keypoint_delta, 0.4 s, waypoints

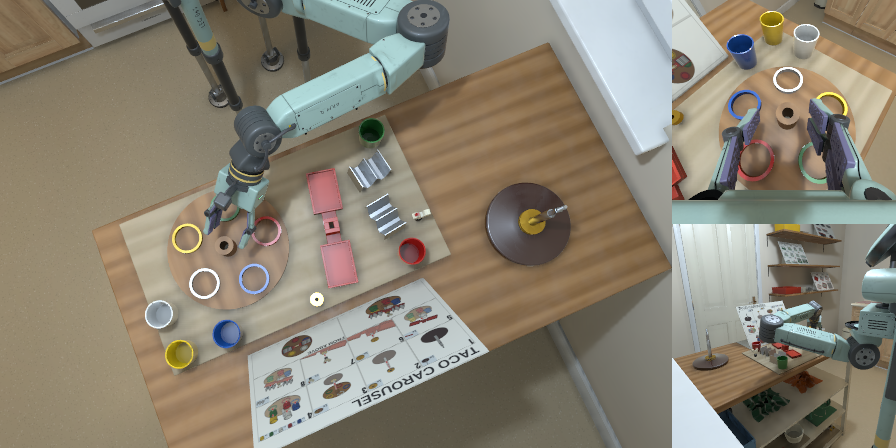R -219 1012 159, -34 71 -61, -88 0 48, 62. Base. Camera 1120, 0 99 17, 100 0 0

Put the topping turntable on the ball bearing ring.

R488511490498500498498499499 B500500500
